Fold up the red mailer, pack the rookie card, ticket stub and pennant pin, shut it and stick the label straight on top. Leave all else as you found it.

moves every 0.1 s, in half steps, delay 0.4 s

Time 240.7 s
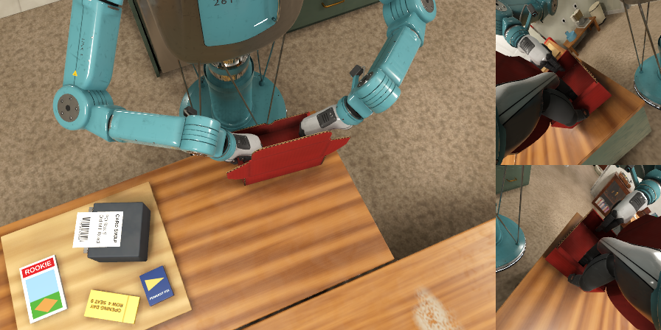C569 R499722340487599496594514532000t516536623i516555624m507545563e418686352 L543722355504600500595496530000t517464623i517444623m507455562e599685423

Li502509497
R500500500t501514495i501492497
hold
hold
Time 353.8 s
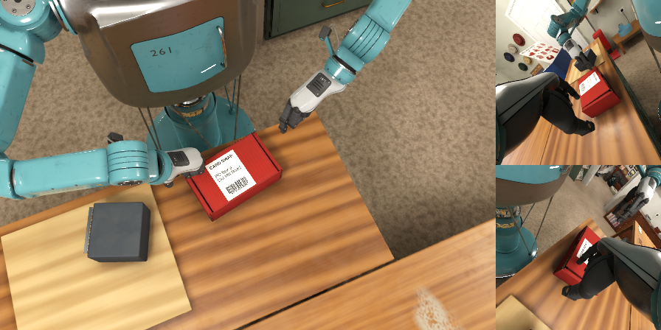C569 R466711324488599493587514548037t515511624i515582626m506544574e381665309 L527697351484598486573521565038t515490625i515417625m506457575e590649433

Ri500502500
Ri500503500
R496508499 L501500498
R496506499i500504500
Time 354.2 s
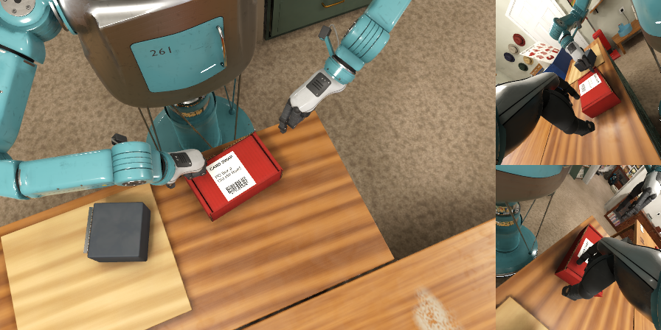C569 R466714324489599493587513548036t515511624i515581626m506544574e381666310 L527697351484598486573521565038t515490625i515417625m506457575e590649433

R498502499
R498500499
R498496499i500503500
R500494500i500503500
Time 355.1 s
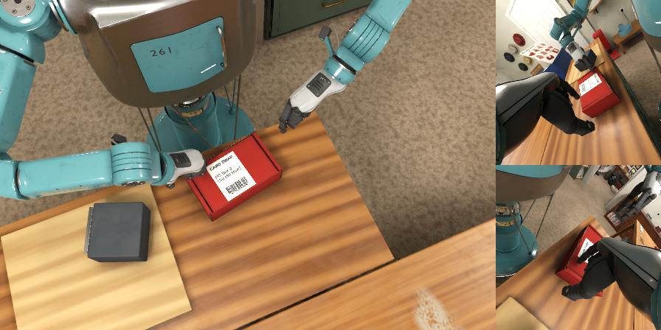C569 R466713324488599493587514548038t515511624i515585625m506544574e381666310 L527697351484598486573521565038t515490625i515417625m506457575e590649433

R448442450506502489500
R445456447506504489500
R451466453506504489500
R470482470
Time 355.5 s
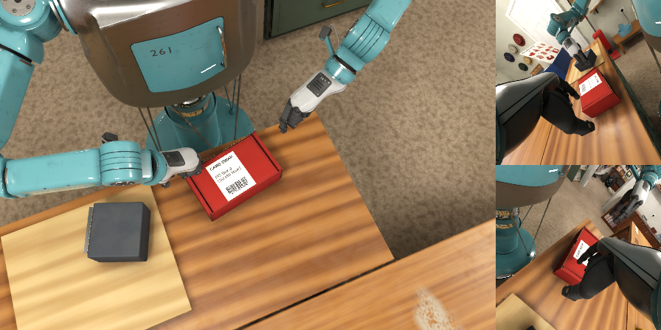C569 R462704321492600495588509547038t515511624i515583625m506544574e374661311 L527697351484598486573521565038t515490625i515417625m506457575e590649433

R489494490
hold
hold
hold
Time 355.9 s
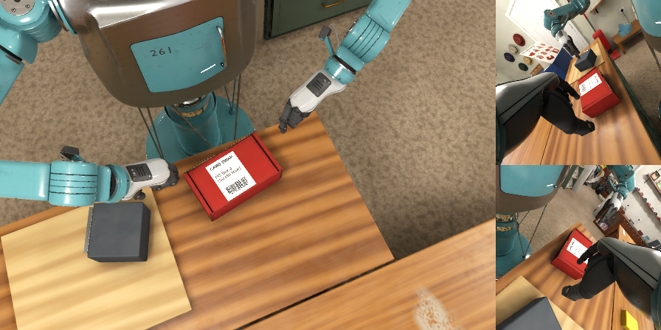C569 R452695310500600499589500545038t515511624i515583625m506544574e364657315 L527697351484598486573521565038t515490625i515417625m506457575e590649433

hold
hold
hold
hold
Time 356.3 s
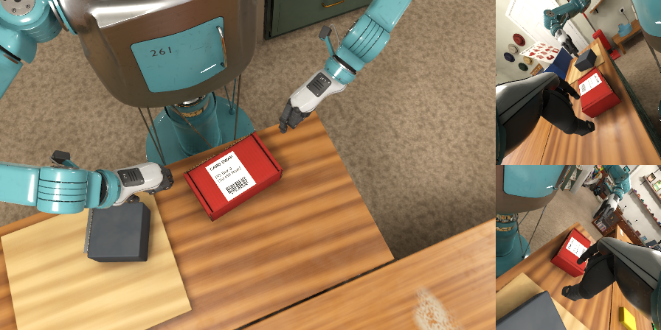C569 R452695310500600500589500545038t515511624i515583625m506544574e364657315 L527697351484598486573521565038t515490625i515417625m506457575e590649433

hold
hold
hold
hold
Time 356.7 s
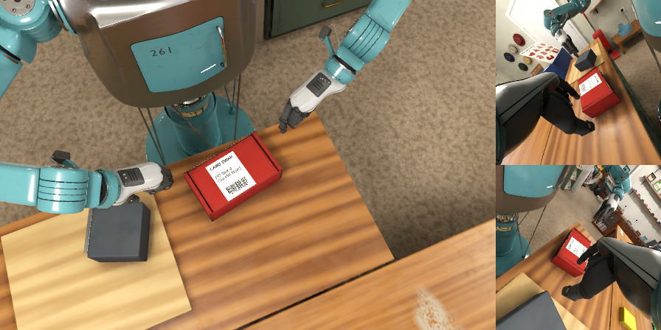C569 R452695310500600500589500545038t515511624i515583625m506544574e364657315 L527697351484598486573521565038t515490625i515417625m506457575e590649433

hold
hold
hold
hold
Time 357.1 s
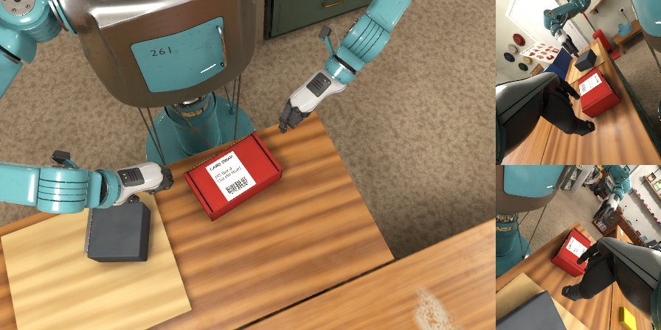C569 R452695310500600500589500545038t515511624i515583625m506544574e364657315 L527697351484598486573521565038t515490625i515417625m506457575e590649433

done
